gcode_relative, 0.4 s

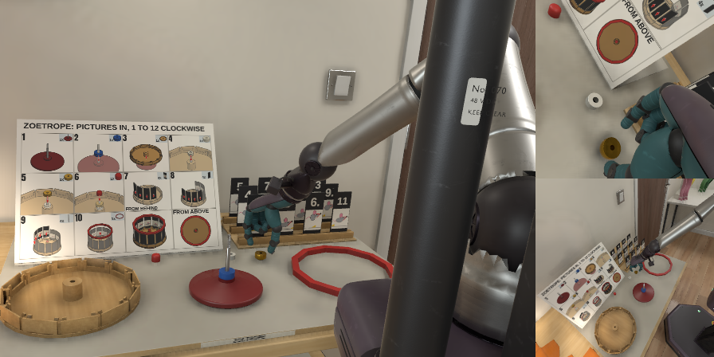R 568 247 47, 1 0 -100, 66 75 0, 26, tips 15 19 125, 15 76 126, 6 43 77, -10 41 66, -21 39 59. Base. Camera -407 314 460, 96 -7 -26, -5 -100 8

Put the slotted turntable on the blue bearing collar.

G91 G1 X0.0 Y0.0 Z0.0 A0.0 B0.0 C0.0 S96.0
M100 (thumb) -0.1 -24.3 -2.4
M100 (index) 6.0 22.8 -2.3
M100 (middle) 0.4 58.0 38.3
